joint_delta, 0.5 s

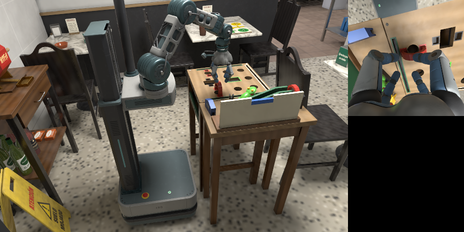R joints 86 -117 32 94 1 54 -4, 439 46 111, 1 0 -100, 83 56 1, 53, tips 0 -36 157, 36 0 157, 0 36 157, -36 0 157. Torso joints 595. Base. Camera 71 -1176 761, 6 81 -58, 99 -12 -6

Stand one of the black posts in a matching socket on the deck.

R582582482503490517739499t500499500i500500500m500500500r500500500 B500500500
